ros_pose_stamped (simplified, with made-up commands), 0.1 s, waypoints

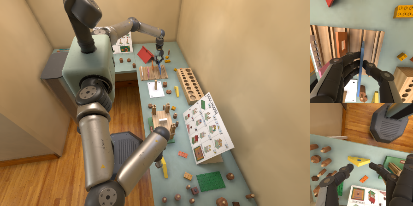R 299 -371 190, -1 0 -100, -26 97 0, 37, tips 0 -29 145, 23 102 129, 0 26 147, -23 101 131. L 514 628 116, 0 -1 -100, 100 0 0, 0, tips 0 9 144, 23 -8 146, 0 -8 146, -23 -9 146. Base. Camera 238 -640 1035, 12 62 -78, 99 -17 2
right_pose: {position: {x: 0.2995, y: -0.3707, z: 0.1903}, orientation: {x: 0.129, y: -0.992, z: -0.002, w: 0.004}}
right_gripper: {position: 0.0373}
right_thumb: {thumb_x: 0.0000, thumb_y: -0.0286, thumb_z: 0.1451}
right_index: {index_x: 0.0230, index_y: 0.1025, index_z: 0.1293}
right_middle: {middle_x: 0.0000, middle_y: 0.0263, middle_z: 0.1466}
right_ring: {ring_x: -0.0230, ring_y: 0.1006, ring_z: 0.1309}
left_pose: {position: {x: 0.5144, y: 0.6277, z: 0.1160}, orientation: {x: 0.708, y: 0.706, z: -0.002, w: 0.003}}
left_gripper: {position: 0.0000}
left_thumb: {thumb_x: 0.0000, thumb_y: 0.0092, thumb_z: 0.1443}
left_index: {index_x: 0.0230, index_y: -0.0083, index_z: 0.1462}
left_middle: {middle_x: 0.0000, middle_y: -0.0084, middle_z: 0.1463}
left_ring: {ring_x: -0.0230, ring_y: -0.0086, ring_z: 0.1463}
base: {forward: 0.0000, left: 0.0000, turn_left: 0.000}

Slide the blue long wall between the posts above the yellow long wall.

right_pose: {position: {x: 0.2988, y: -0.3714, z: 0.1902}, orientation: {x: 0.129, y: -0.992, z: -0.002, w: 0.004}}
right_thumb: {thumb_x: 0.0000, thumb_y: -0.0283, thumb_z: 0.1450}
right_index: {index_x: 0.0230, index_y: 0.1026, index_z: 0.1295}
right_middle: {middle_x: 0.0000, middle_y: 0.0274, middle_z: 0.1465}
right_ring: {ring_x: -0.0230, ring_y: 0.1031, ring_z: 0.1283}
left_pose: {position: {x: 0.5048, y: 0.5165, z: 0.1736}, orientation: {x: 0.708, y: 0.706, z: -0.003, w: 0.002}}
left_gripper: {position: 0.0009}
left_thumb: {thumb_x: 0.0000, thumb_y: -0.0160, thumb_z: 0.1293}
left_index: {index_x: 0.0230, index_y: 0.0044, index_z: 0.1408}
left_middle: {middle_x: 0.0000, middle_y: 0.0054, middle_z: 0.1403}
left_ring: {ring_x: -0.0230, ring_y: 0.0038, ring_z: 0.1411}
base: {forward: 0.0003, left: -0.0005, turn_left: 0.000}
